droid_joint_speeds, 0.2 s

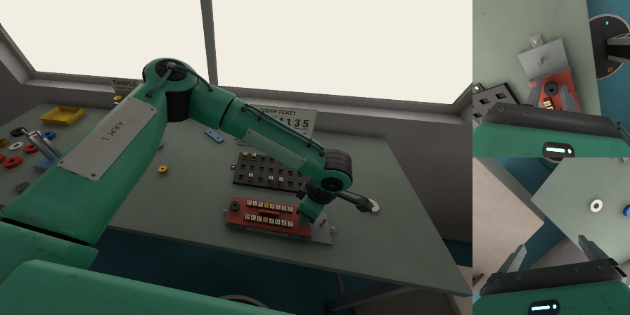R joints 100 90 -82 110 -84 107 -124, 429 -549 231, -1 -1 -100, 58 81 -1, 110. L joints 99 -4 -108 100 96 -70 161, 417 -146 52, 0 0 -100, -86 51 0, 38. Torso joints 618. Base. Camera 134 10 561, 69 12 -72, 17 -99 0

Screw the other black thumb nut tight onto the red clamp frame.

[0.00, 0.00, 0.00, -0.01, 0.00, 0.00, 0.00, 0.00, 0.00, 0.00, 0.00, -0.02, 0.01, -0.01, 0.01, 0.75, 0.000, 0.000, 0.000, 0.00]
